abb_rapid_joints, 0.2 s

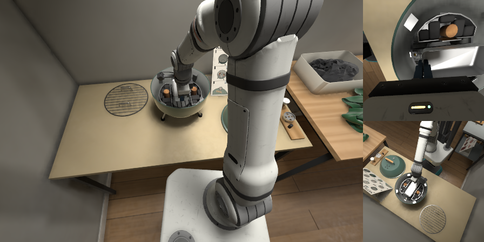R joints -24 20 118 -2 37 -76, 489 184 931, 8 2 -100, 98 19 8, 2. Torso joints 472. Camera -6 155 1490, 54 3 -84, 6 -100 0
MoveAbsJ [-23.6,20.3,117.8,-1.6,37.4,-76.2], vmax, fine, tool0;
g_MoveTo 2.3;
Set_torso [471.8];

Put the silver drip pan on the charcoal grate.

MoveAbsJ [-23.6,23.2,119.1,-1.7,33.1,-76.1], vmax, fine, tool0;
g_MoveTo 0.2;
